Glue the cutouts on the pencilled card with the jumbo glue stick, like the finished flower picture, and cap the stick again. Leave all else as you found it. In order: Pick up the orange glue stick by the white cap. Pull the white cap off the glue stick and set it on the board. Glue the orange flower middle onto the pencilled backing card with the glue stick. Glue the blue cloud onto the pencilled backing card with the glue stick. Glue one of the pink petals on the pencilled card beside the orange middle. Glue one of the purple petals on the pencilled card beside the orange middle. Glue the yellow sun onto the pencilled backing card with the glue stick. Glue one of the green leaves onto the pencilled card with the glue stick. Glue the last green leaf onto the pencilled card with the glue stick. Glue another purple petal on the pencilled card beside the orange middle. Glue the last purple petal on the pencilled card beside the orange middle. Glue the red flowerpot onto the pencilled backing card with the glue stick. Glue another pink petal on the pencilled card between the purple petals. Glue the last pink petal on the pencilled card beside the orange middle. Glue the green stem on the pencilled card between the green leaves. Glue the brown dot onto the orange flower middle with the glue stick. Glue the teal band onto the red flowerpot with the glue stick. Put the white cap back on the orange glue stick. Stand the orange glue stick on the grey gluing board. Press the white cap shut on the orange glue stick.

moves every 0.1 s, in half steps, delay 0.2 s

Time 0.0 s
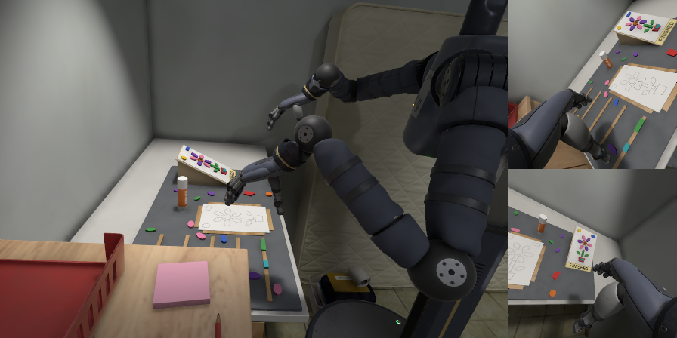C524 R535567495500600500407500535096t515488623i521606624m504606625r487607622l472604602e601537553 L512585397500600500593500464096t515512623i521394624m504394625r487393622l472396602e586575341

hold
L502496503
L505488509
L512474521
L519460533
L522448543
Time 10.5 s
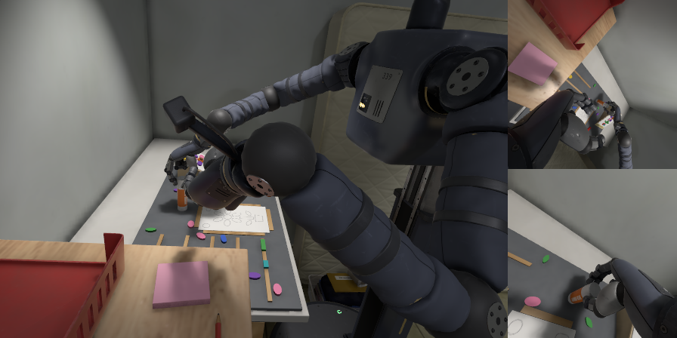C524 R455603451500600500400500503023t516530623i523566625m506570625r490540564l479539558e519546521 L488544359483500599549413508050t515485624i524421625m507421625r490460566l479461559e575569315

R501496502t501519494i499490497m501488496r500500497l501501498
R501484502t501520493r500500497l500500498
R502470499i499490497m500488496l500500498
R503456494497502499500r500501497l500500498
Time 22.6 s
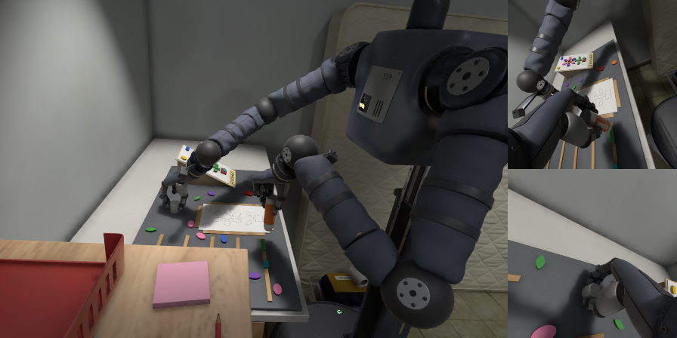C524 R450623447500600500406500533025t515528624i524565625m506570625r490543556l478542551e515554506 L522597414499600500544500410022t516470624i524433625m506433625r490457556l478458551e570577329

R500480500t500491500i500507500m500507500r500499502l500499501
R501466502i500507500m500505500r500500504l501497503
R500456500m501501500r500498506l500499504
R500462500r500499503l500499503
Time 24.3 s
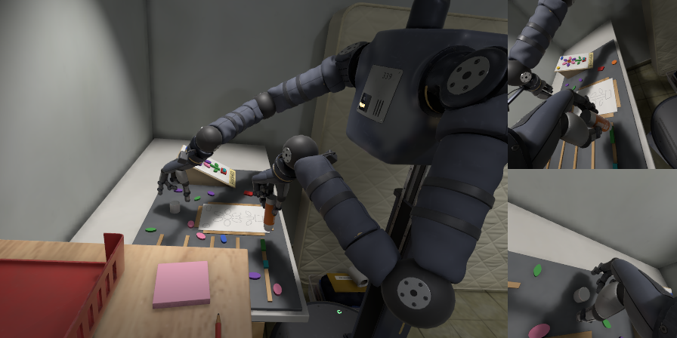C524 R450612447500600500406500533064t515494625i518602625m506545587r490540566l479539559e514550508 L522597414499600500544500410022t516470624i524433625m506433625r490457556l478458551e570577329

Rm500500495
hold
Rt500504501i500499500
R507500505500496500500t500514501i500491500
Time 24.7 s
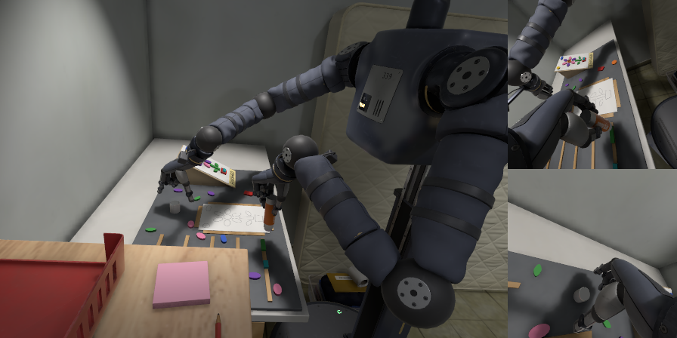C524 R450612447500600500406500533069t515488623i515601625m506543576r490540566l479539559e514550508 L522597414499600500544500410022t516470624i524433625m506433625r490457556l478458551e570577329

R519500510500490500500t500516500i500490500
R536502519500480500500t500513497i500493499
R551502529500472500500t500510491i500491489
R561502535500468500500t500511483i500489483
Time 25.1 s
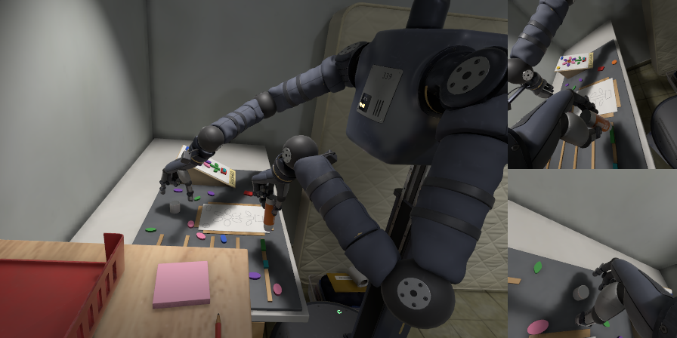C524 R452612448500600500404500529053t515500624i515592626m506544575r490540566l479539559e515550511 L522597414499600500544500410022t516470624i524433625m506433625r490457556l478458551e570577329

R564504535500466500500t501509486i501490484
R563504534500464500500t501511491i501491491e539472570
R564504533499464498500t500502499i500501500e539466565
R563502534499466498500t500503499i500497499m500500498r500500498l500500498e543466561 L494500506
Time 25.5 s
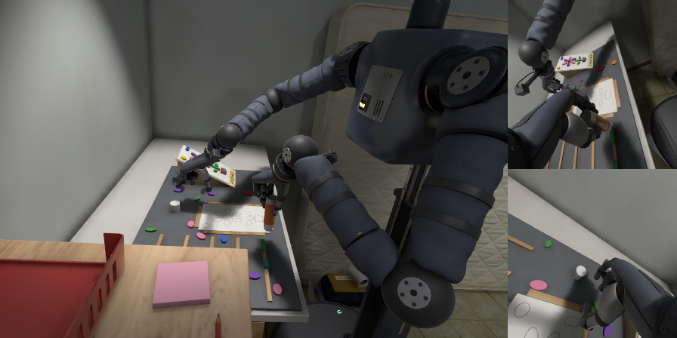C524 R464613455499600500400499506032t516515609i516579610m506544575r490540566l479539559e523547525 L522597414499600500544500410022t516470624i524433625m506433625r490457556l478458551e570577329

R564502535500466500500t500503499i501495499m500500499r500500501l500500501e546464557 L486500515
R565504534500464500500i500498499r500500501l500500501 L472500532
R563504534500464500500t500503500i500497500m500500501l500500501 L454502549
R564504535499466498500t500499500i500499500 L439502562
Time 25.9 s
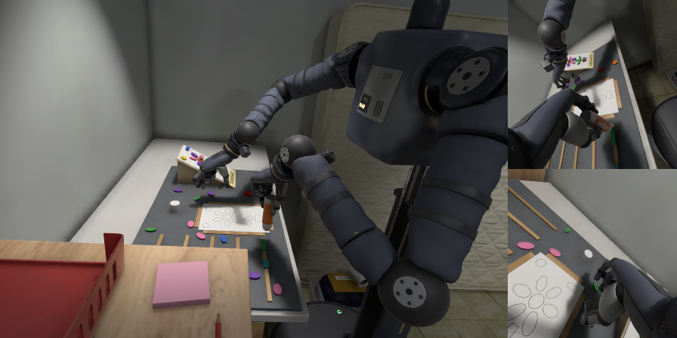C524 R481614463499600500403499476023t516521607i517573608m506544573r490540565l479539559e535538542 L520597417499600500544500410022t516470624i524433625m506433625r490457556l478458551e567578333

R564504535499466498500t500497500i500499500 L432502571500500500500
R563504534500464500500t500499499i500498499 L429502574
R563504534500464500500t500501499i500497499m500500498r500500498l500500498 L429502574
R564504535500466500500t500503500i500499500m501500500r499500500l501500500 L435506569
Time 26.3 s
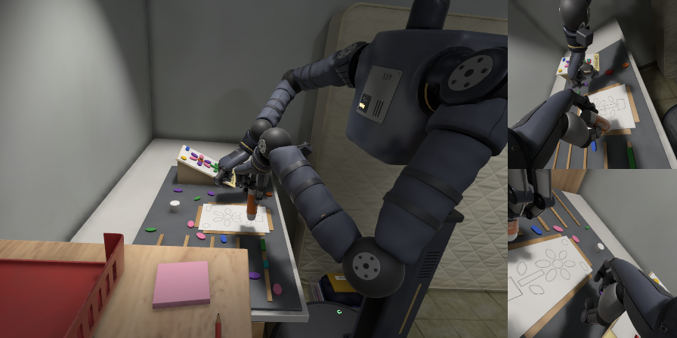C524 R493614470500600500411500453022t516521607i517572608m506544574r490540566l479539560e543531549 L508598429500600500544500410022t516470624i524433625m506433625r490457556l478458551e557577344

R564504535499466498500t500501500i500498500m500500499r500500499l500500499 L446512558
R563504534499466498500i500501501m500500501r500500501l500500501 L463518537
R563502534500466500500t500501500i500501500 L485524513
R564504533500466500500 L497518499
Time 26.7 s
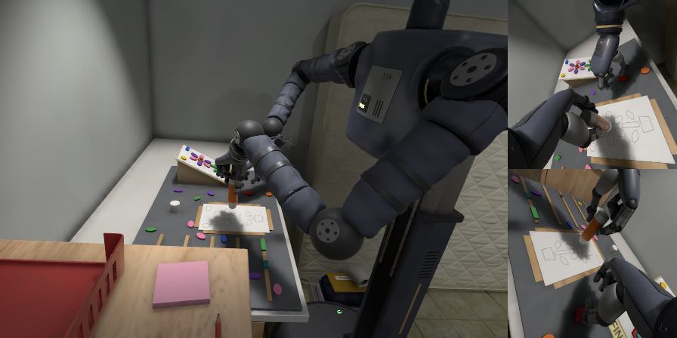C524 R507615478500600500427500431020t516522606i517570607m507544573r490540565l479539559e552522555 L494600444500600500544500410022t516470624i524433625m506433625r490457556l478458551e546574359

R561504530500466500500
R549502525500472500500
R533502518500480500500 L500500500
R519512510500488500500
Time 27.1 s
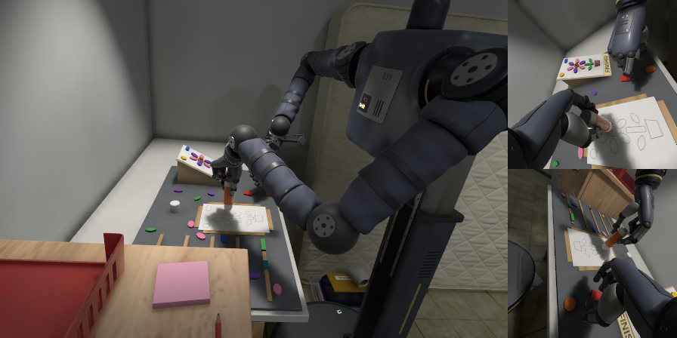C524 R521616485499600500447500415019t516523606i517571607m506544574r490540566l478539560e560513558 L492603446500600500544500410022t516470624i524433625m506433625r490457556l478458551e546574361

R509524504
R504530500
R501530497
R500524500
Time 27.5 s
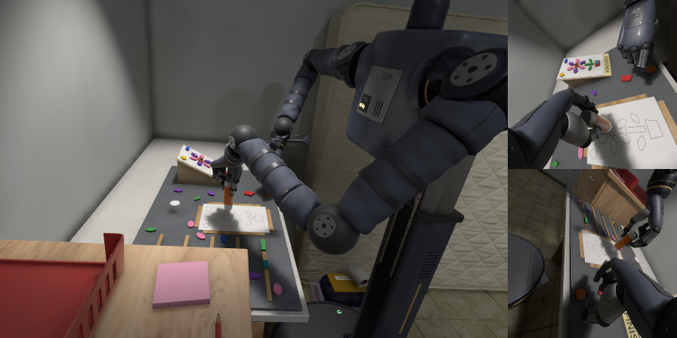C524 R526619488499600500456499410019t516523606i517571607m506544574r490540566l478539560e560514558 L492603446500600500544500410022t516470624i524433625m506433625r490457556l478458551e546574361

hold
hold
L502500499
hold
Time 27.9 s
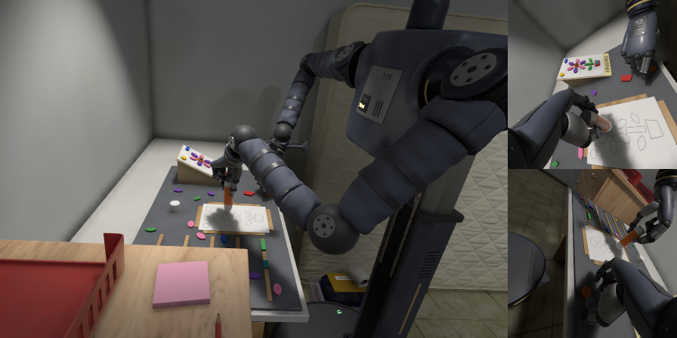C524 R526623488500600500456499410019t516523606i517571607m506544574r490540566l478539560e559516557 L492603446500600500544500410022t516470624i524433625m506433625r490457556l478458551e546574361

hold
L500500500
L500506500
L502514499
L501518497
L501520497
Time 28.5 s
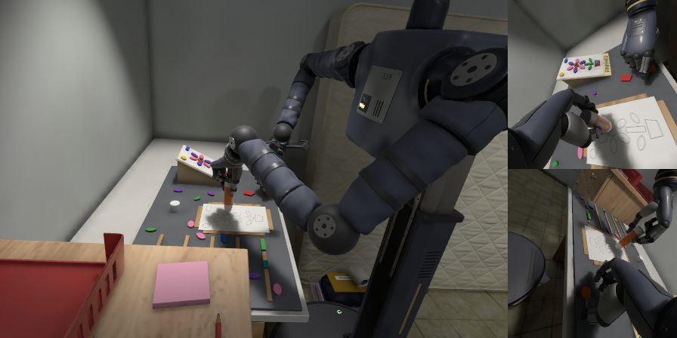C524 R526623488499600500456499410019t516523606i517571607m506544574r490540566l478539560e559516557 L492604446500600500544500410022t516470624i524433625m506433625r490457556l478458551e547574361

L502516499
L502512499
L500506496
L501502490
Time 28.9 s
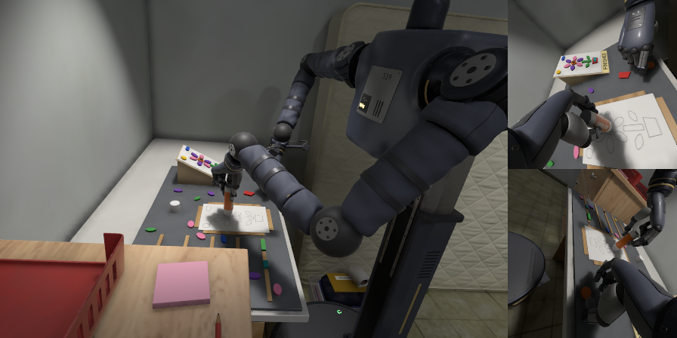C524 R526623488499600500456499410019t516523606i517571607m506544574r490540566l478539560e559516557 L493608445500600500544500410022t516470624i524433625m506433625r490457556l478458551e548575361

L501502486
L500500484
L500492488
L499484498
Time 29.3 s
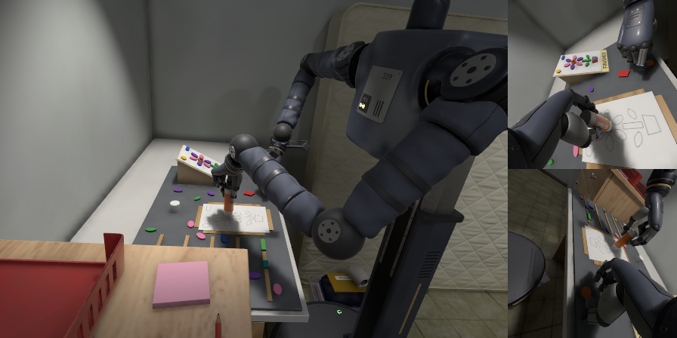C524 R526623488499600500456499410019t516523606i517571607m506544574r490540566l478539560e559516557 L493608444499600500544501410022t516470624i524433625m506433625r490457556l478458551e549575359

L486478512
L472478523
L458486535
R500502500 L447496544e450460537
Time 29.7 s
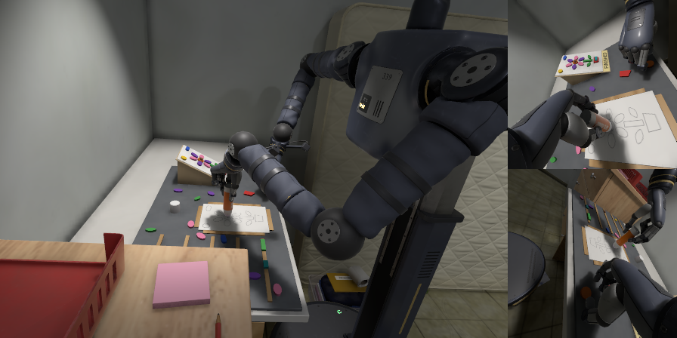C524 R526623488499600500456499410019t516523606i517571607m506544574r490540566l478539560e559516557 L491606443500600500544500410022t516470624i524433625m506433625r490457556l478458551e547574359

R502506499 L445502545e442446531
R503512498 L448504538e448446527
R503520498 L466512526e467464519
R503522498 L485518511e486484508
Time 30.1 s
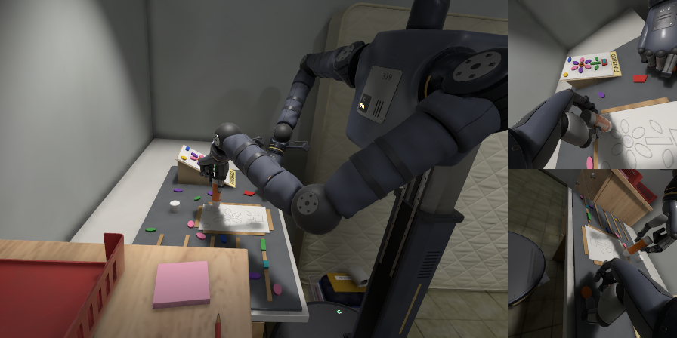C524 R526624488499600500456499410019t516523606i517571607m506544574r490540566l478539560e559516557 L481604452500600500544500410022t516470624i524433625m506433625r490457556l478458551e537566367

R502518499 L497518502e496494500
R501512497t501504500i500496500 L499512498e495494496
R499506498t501505500i500495500 L502506495e494494490
L501502490e494492485
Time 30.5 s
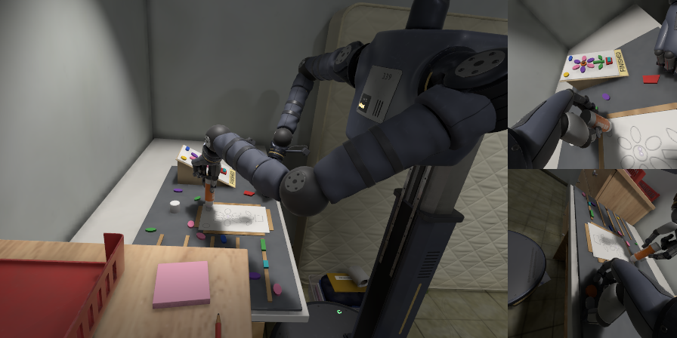C524 R527628487499600500456499410019t516523606i517571607m506544574r490540566l478539560e558520556 L476608456500600500544500410022t516470624i524433625m506433625r490457556l478458551e532561370

R498502501i500495500 L501502486e494492481
Rt500501500i500495500 L501500486e494492481
R500500500t500502500 L500490488e491490484
Rt500499500i500499500 L504480495e488484486
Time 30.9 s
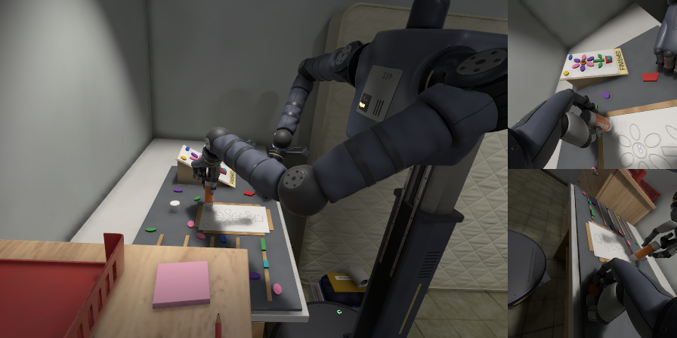C524 R526629487499600499456499410012t517528606i517565608m506544574r490540566l478539560e558521556 L476608454499600500544501410022t516470624i524433625m506433625r490457556l478458551e531558366

Rt500500499i500499499m500500498r500500498l501501498 L523478503e489486481
Rt500502499i500497499m500500497r500500497l501500497 L543482503e498496476
Rm500500497 L561492502
R502498499m500500497r500500497l500500498 L568500503
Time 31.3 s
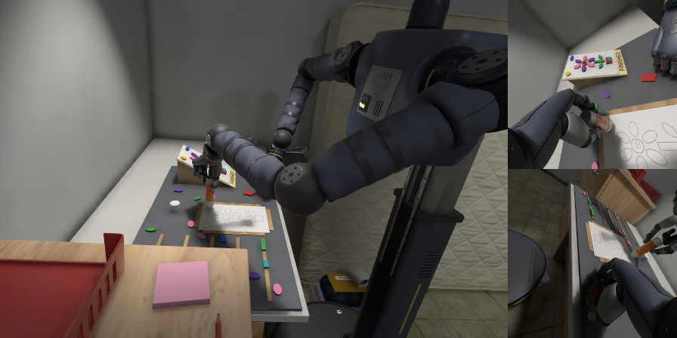C524 R526629487499600500456499410012t517527606i518564608m506544574r490540566l479539559e558521556 L478605453500600500544500410022t516470624i524433625m506433625r490457556l478458551e529556363

R502496499r500501498 L549512502
R500492500l500501499 L526520501
R498488501m500500499 L510520501
R500486500 L502514499
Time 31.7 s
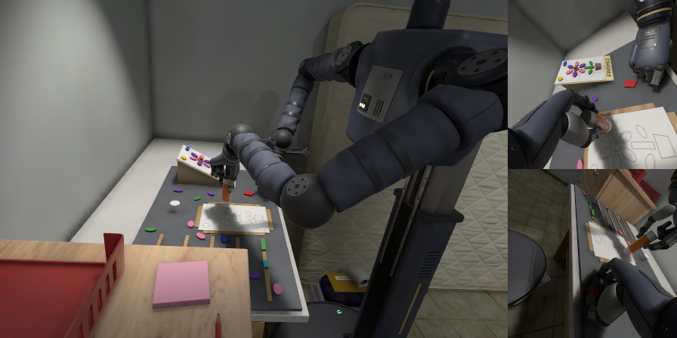C524 R527629487499600500456499410011t517528607i517564608m506544570r490540562l479539556e558520556 L491605453499600500544500410022t516470624i524433625m506433625r490457556l478458551e532560358

R501482497 L500508496
R500480496 L501502490
R492482491500502500500 L501502486
R485484481 L501500486
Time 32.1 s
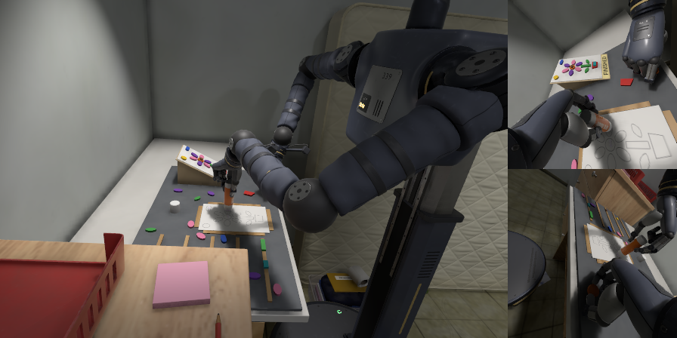C524 R527626487499600500456499410011t517529607i517564608m506544569r490541561l479540556e558518557 L492608453499600500544500410022t516470624i524433625m506433625r490457556l478458551e533561358

R475484468500506500500 L501492490
R468486459500508500500 L499480494
R461492451500508500500e467528486 L493466488
R453496446500510500500 L486460476
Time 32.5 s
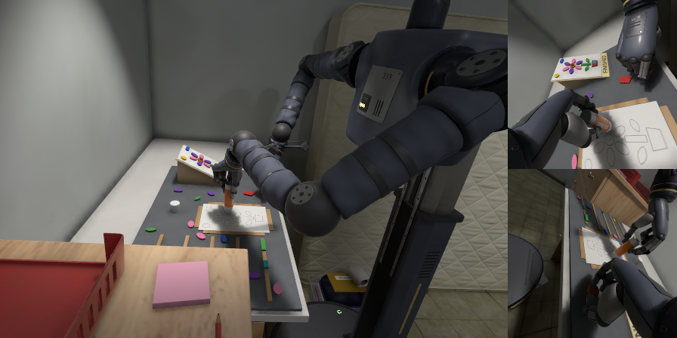C524 R523622483499600500454499411011t517529607i517564608m506544569r490541561l479540556e557518557 L492608451500600500544500410022t516470624i524433625m506433625r490457556l478458551e534561355

R451498442500510500500 L471470452
R453498441500510500500 L460484429
R452496440500510500500 L452490415
R452496440500510500500 L451492413
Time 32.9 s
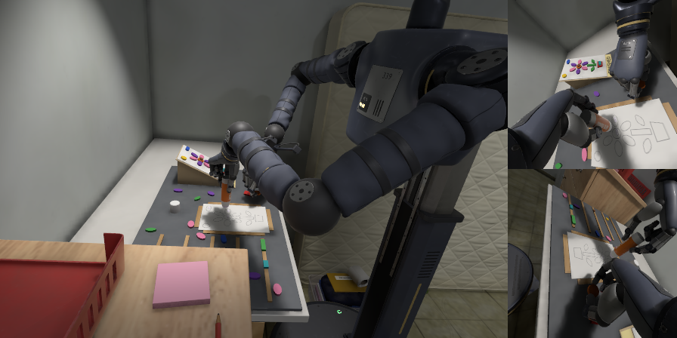C524 R514621472500600500448499415011t517529607i517564608m506544569r490541561l479540556e550526553 L489601445499600500544500410022t516470624i524433625m506433625r490457556l478458551e532558350

R453498441500510500500 L451494413
R454498443500510500500 L451492413
R456498447501510502500 L450492411
R461498451501510502500 L452492415
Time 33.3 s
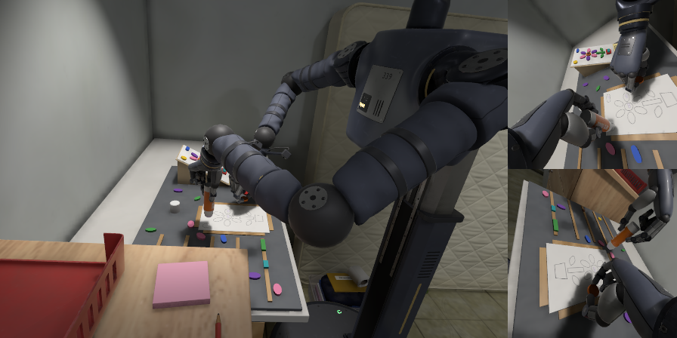C524 R503620458500600500441500419011t517529607i517564608m506544569r490541561l479540556e540535546 L478599426500600500544500410022t516470624i524433625m506433625r490457556l478458551e533554339

R469500460500508500500 L456494422
R475504468500506500500 L463494434
R484508479 L474496455
R491508489e489506488 L484496472
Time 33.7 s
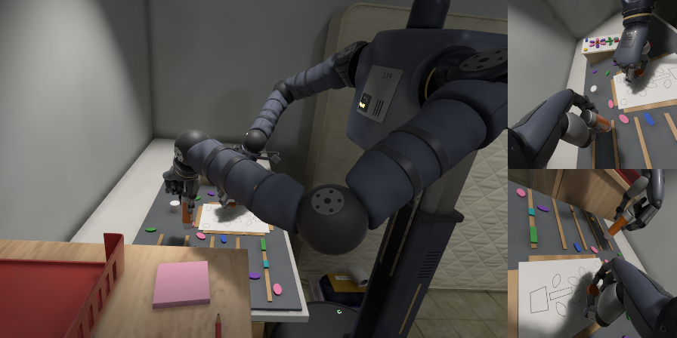C524 R494620448500600500436500423011t517529607i517564608m506544569r490541561l479540556e533542538 L467597407500600500544500410022t516470624i524433625m506433625r490457556l478458551e534550331

R497506495e493500495 L493498488
hold
hold
hold
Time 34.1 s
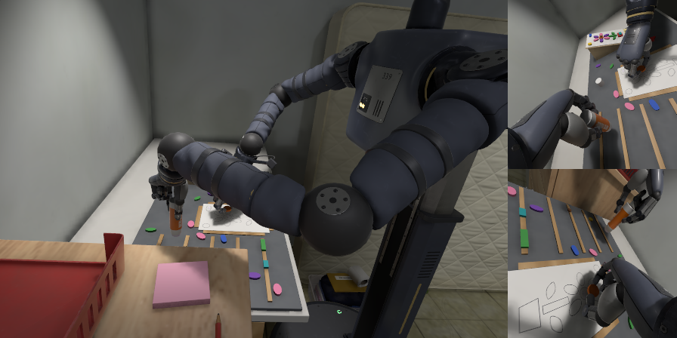C524 R492622444500600500435500424011t517529607i517564608m506544569r490541561l479540556e530544534 L463597400500600500544500410022t516470624i524433625m506433625r490457556l478458551e535549329

hold
R503508501503500498500
R506516499504500495500
R505522497504500495500
R503526498505500497500
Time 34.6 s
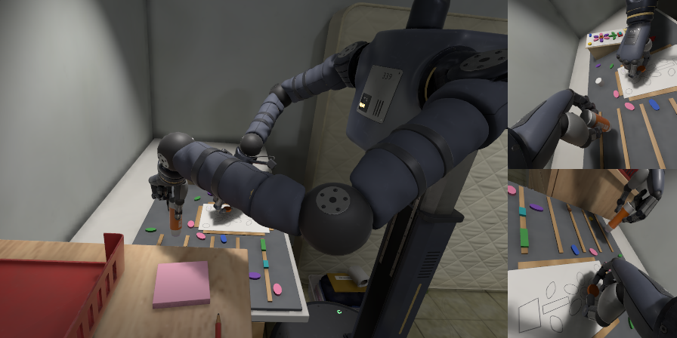C524 R492623445500600501435501424011t517529607i517564608m506544569r490541561l479540556e530544534 L463597400500600500544500410022t516470624i524433625m506433625r490457556l478458551e534549329

R503522501503500498500
R500512500 Lt502474490i498513496m500513494
R500506500
R500502500t500501500
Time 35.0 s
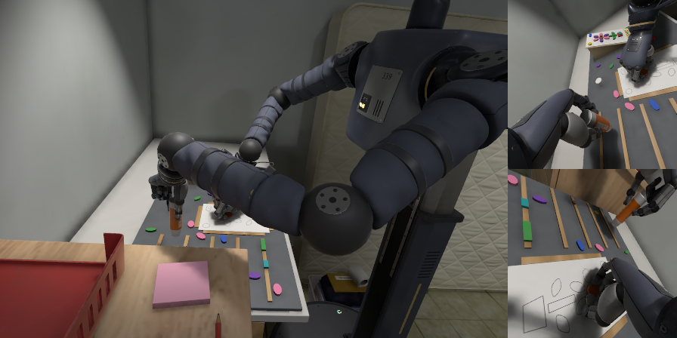C524 R493628444503600504435505424011t517529607i517564608m506544569r490541561l479540556e529547532 L463597400500600500544500410022t516470624i524433625m506433625r490457556l478458551e534549329

R500500500t500501500i500499500
Rt500499500i500501500
R500498500t500498500i500503500
R500494500t500499500i500501500
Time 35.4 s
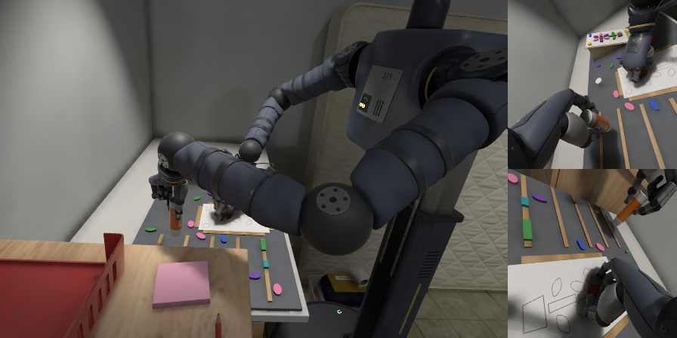C524 R493628444503600504435505424011t518528607i518564608m506544569r490541561l479540556e529547532 L463597400500600500544500410022t516470624i524433625m507433625r490457556l478458551e534549329

R500484500t500498500i500503500m500500501
R501474497t499495500i499505500m500500503r500500502l500500502
R499466482498496501500t499496500m500500504
R498466460498490501500m500500504
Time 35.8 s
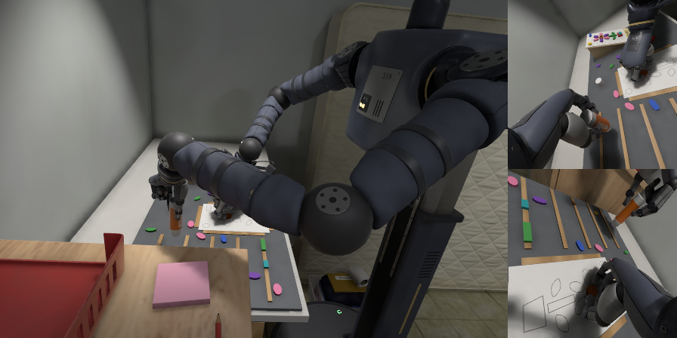C524 R493626444503600504435505425014t517526607i517567608m506544569r490541562l479540556e529546532 L463597400500600500544500410022t516470624i524433625m507433625r490457556l478458551e534549329

R498480428497484502500r500500502l500500502
R499494404497478502500e453518437
R497502401497478502500e454518430
R497504412495480503500r500499501l500499501e464516436
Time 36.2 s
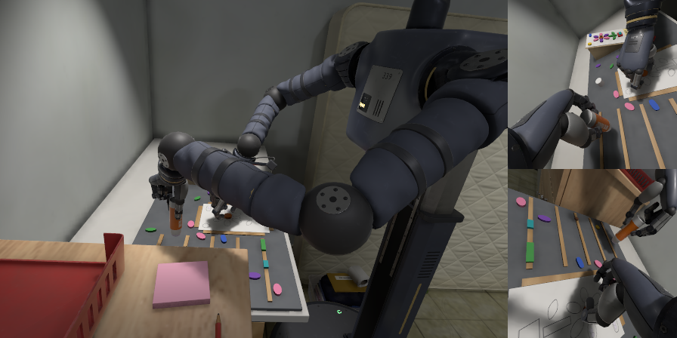C524 R493620433502600502442503419020t517523607i517571608m506544574r490541564l478540558e525546528 L463597400500600500544500410022t516470624i524433625m507433625r490457556l478458551e534549329

R498510444497486502500
R500514475i500500499
R501510493
R502504499
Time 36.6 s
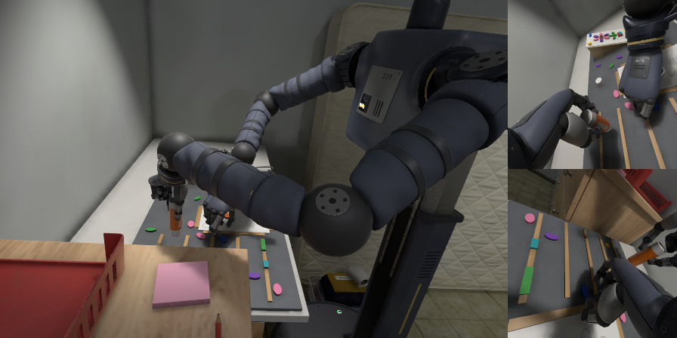C524 R492622417500600500453501412020t517523607i517571608m506544574r490540566l478539560e517550514 L463597400500600500544500410022t516470624i524433625m507433624r490457556l478458551e534549329

R500500500
hold
hold
R501506502
R503514501498498501500
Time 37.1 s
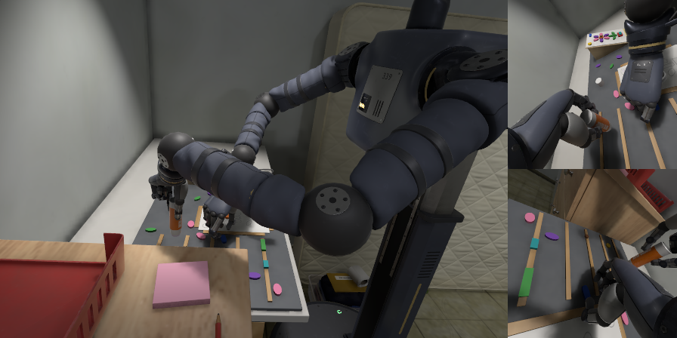C524 R492623416500600500453500412020t517523607i517571607m506544574r490540566l478539560e517551513 L463597400500600500544500410022t516470624i524433625m507433625r490457556l478458551e534549329

R502520499
R500520500
R500516500
R500512500t501504499i501496500
